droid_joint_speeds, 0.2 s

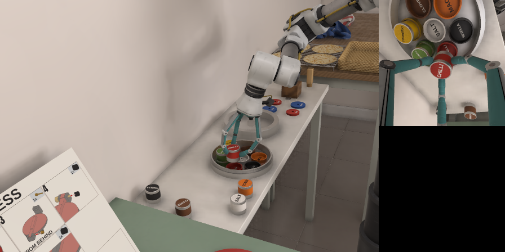R joints 58 28 -96 119 36 -85 -16, 479 16 80, 31 4 -95, -35 93 -7, 40, tips 0 -25 199, 22 14 199, -24 14 199. Torso joints 481. Camera 190 1090 724, 34 -83 -44, -94 -34 -8

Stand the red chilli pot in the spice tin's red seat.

[-0.11, -0.03, -0.07, -0.17, -0.14, 0.15, -0.02, 0.86, 0.000, 0.000, 0.000, 0.000, 0.000, 0.000, 0.000, 0.000, 0.000, 0.000]
